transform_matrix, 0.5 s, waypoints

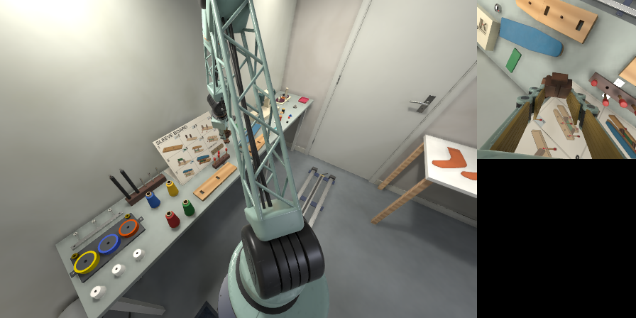R 684 -537 171, 26 -37 -89, -37 82 -44, 50. Base. Camera 30 146 850, 44 -56 -70, -79 -61 0
matrix: -0.894 -0.367 0.257 0.684 -0.441 0.819 -0.365 -0.537 -0.077 -0.440 -0.895 0.171; gripper: 0.050
base: 0.000 0.000 0.000

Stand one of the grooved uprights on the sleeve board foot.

matrix: -0.622 -0.781 0.054 0.611 -0.692 0.517 -0.504 -0.403 0.365 -0.351 -0.862 0.173; gripper: 0.040
